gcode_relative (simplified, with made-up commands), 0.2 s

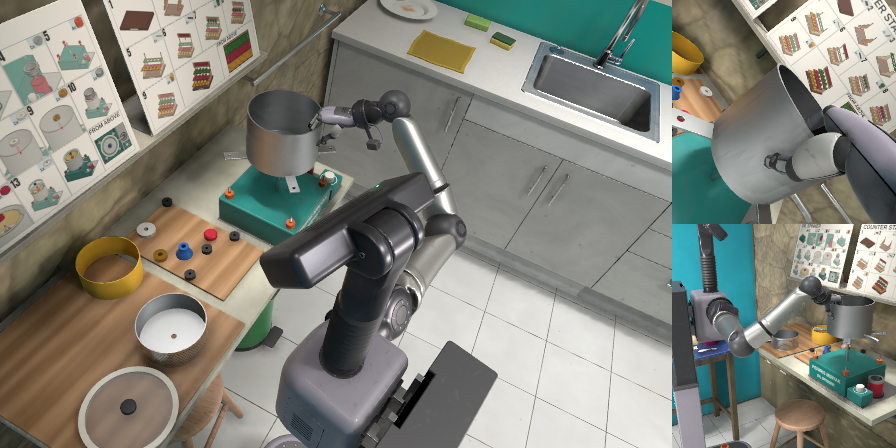R 426 -424 293, 30 14 -94, 86 38 33, 0, tips 13 34 105, 17 45 104, 3 44 104, -10 43 102. Base. Camera -66 347 1020, 31 -60 -74, -79 -60 16

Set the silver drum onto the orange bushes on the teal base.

G91 G1 X0.0 Y0.6 Z-11.9 A-0.2 B0.1 C0.4 S0.0
